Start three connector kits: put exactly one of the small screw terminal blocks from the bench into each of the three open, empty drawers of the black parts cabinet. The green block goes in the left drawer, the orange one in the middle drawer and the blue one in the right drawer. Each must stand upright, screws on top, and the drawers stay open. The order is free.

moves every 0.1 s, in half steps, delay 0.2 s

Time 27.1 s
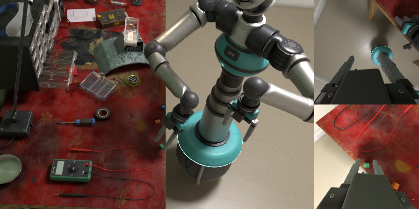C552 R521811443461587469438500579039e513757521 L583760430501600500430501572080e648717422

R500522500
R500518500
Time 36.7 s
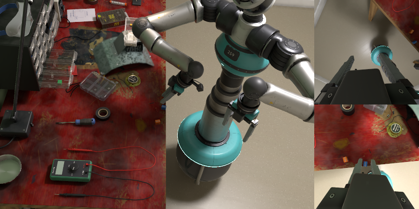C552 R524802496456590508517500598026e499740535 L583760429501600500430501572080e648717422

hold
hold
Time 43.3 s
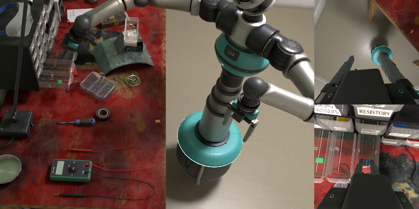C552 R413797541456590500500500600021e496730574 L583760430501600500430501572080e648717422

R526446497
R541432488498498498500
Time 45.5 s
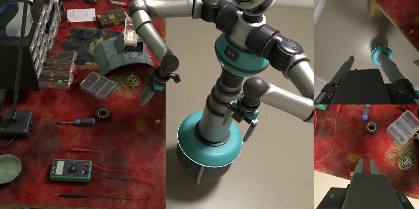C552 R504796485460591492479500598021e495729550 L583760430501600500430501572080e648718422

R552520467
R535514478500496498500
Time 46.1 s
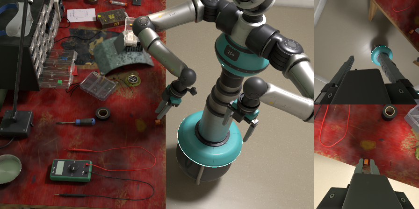C552 R519802475461592490475500597021e500736531 L583760429501600500430501572080e648717422

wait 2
R498522500500502500513
R496542500500504502500
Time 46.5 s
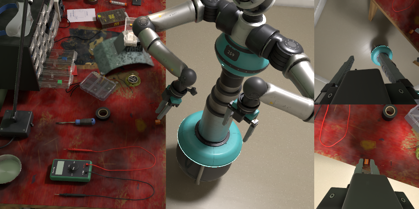C552 R519802475461592490475500597021e500736531 L583760430501600500430501572080e648717422

R498550500500506502500
R500546500e506520496
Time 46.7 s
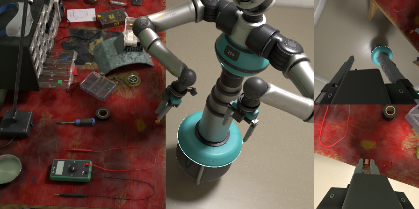C552 R519806475461592491476500597028e500738531 L583760430501600500430501572080e648717422

R498534502e504512498
R498522500e502508500
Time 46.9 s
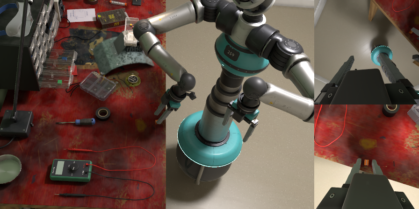C552 R519811475460591491478500598034e501741530 L583760429501600500430501572080e648717422

hold
R502502500
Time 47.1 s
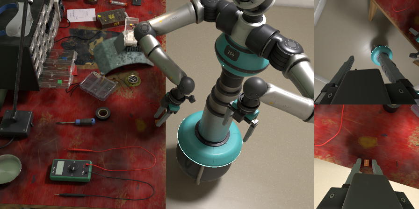C552 R519814475460591491478500598034e501741530 L583760430501600500430501572080e648718422

hold
R500500500
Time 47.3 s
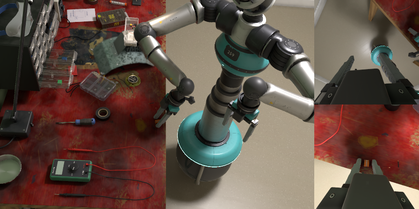C552 R519815475460591491478500598034e502742530 L583760429501600500430501572080e648717422

R500500500500500500466
hold
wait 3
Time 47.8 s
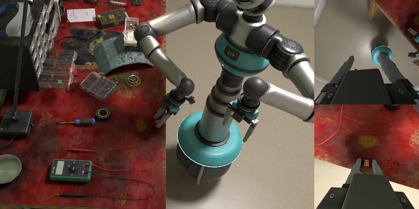C552 R519815475460591491478500598034e502742530 L583760430501600500430501572080e648717422

hold
hold
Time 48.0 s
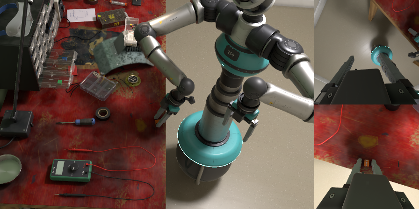C552 R519815475460591491478500598027e502742530 L583760430501600500430501572080e648717422

hold
R498496500
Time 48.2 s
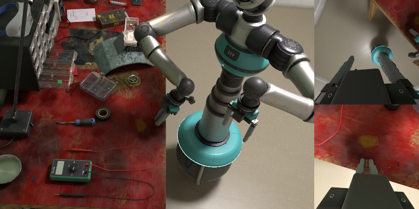C552 R519815475460591491478500598014e502742530 L583760430501600500430501572080e648717422

R488480507
R475462513500502500500
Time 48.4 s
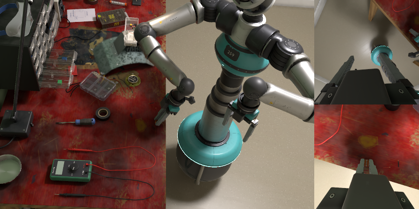C552 R519815475460591491478500598014e502742530 L583760430501600500430501572080e648717422

R451448526500504498500
R434440535500506498500
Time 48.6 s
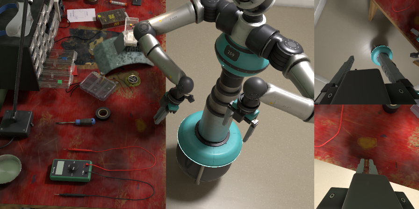C552 R516811476460591491479500598014e500739533 L583760430501600500430501572080e648717422

R422442542500506500500
R418450546500506502500e484460575
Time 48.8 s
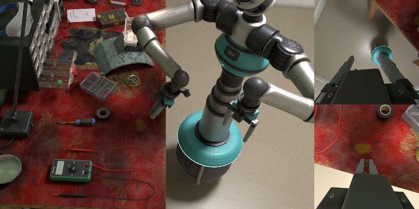C552 R509804480461592492481501598014e497735540 L583760429501600500430501572080e648717422

R416456548500506500500e490464577
R414462548500506500500e496472574
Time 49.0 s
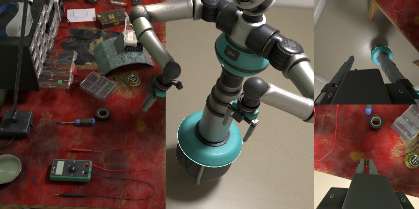C552 R500798485460591492483501599014e495731549 L583760429501600500430501572080e648718422

R412466548500506500500e500476572
R410468549500506502500 Le502492502
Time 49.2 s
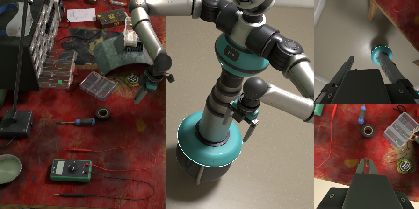C552 R491794490460591493485501599014e494728557 L583760430501600500430501572080e648718422

R408472549500506502500
R408474549500506500500
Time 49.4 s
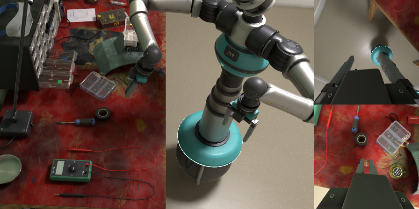C552 R481791496460591494487501599014e495725565 L583760430501600500430501572080e648717422

R408478549500506500500
R406480547
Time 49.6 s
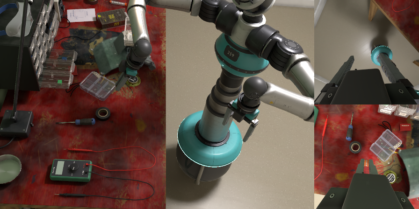C552 R473789500460591495489501599014e495725568 L583760430501600500430501572080e649716423

R406482547500504502500
R406484547500506502500
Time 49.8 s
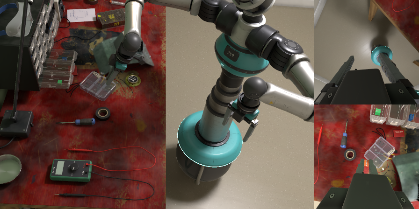C552 R463786505460592496491501600014e496724573 L583760429501600500430501572080e649717423

R406486545500506502500
R404490545502506502500e500494494
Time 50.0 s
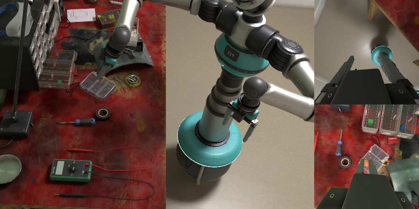C552 R450784511460591496493501600014e497724576 L583760430501600500430501572080e649717423

R402494543500506500500e495494482
R404494539500506502500e493498472
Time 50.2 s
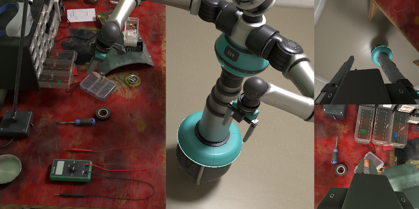C552 R440783516460591498495500600014e497724576 L583760430501600500430501572080e649716423

R416500532
R431502521500504502500
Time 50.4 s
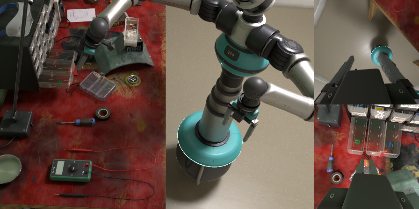C552 R431782519460592498497501600014e496723574 L583760429501600500430501572080e649716423

R451504515
R468502508
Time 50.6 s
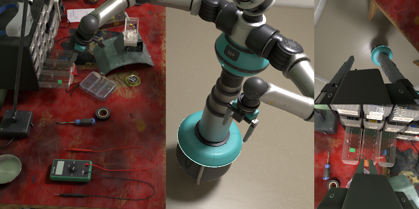C552 R421782523460592499499500600014e495724569 L583760430501600500430501572080e649716423

R484500503
R496500500
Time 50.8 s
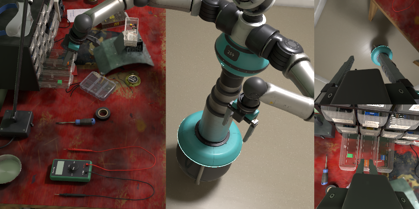C552 R417783524460592499499501600014e495724566 L583760429501600500430501572080e649716423

hold
hold
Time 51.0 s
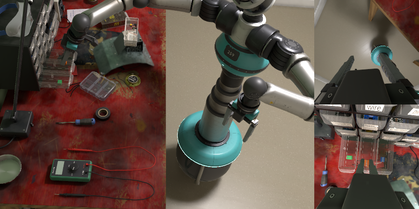C552 R417783524460591499499501600014e495725565 L583760429501600500430501572080e649716423

hold
R490514501
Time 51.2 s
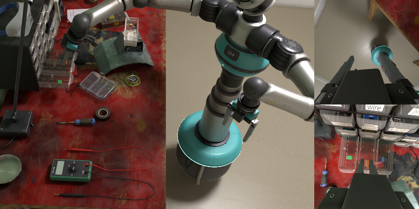C552 R417783524459591499499500600014e495725565 L583760430501600500430501572080e649716423

R480528499
R480540499
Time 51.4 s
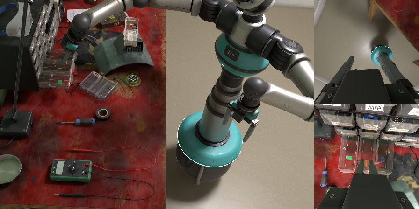C552 R417783524459591499499500600014e495725565 L583760429501600500430501572080e649716423

R486544499
R494540500
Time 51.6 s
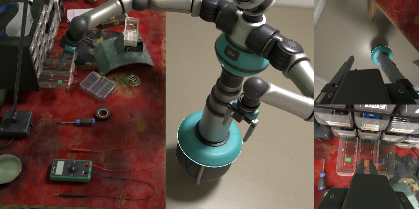C552 R414788524460592499499500600014e494727561 L583760429501600500430501572080e649716423

R498534500
R498524500
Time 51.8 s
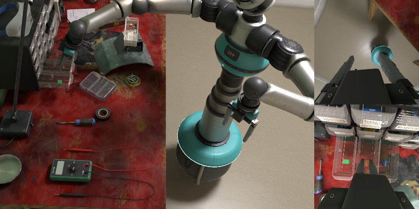C552 R413793524460592499499501600014e494730559 L583760430501600500430501572080e649716423

R500516500
hold
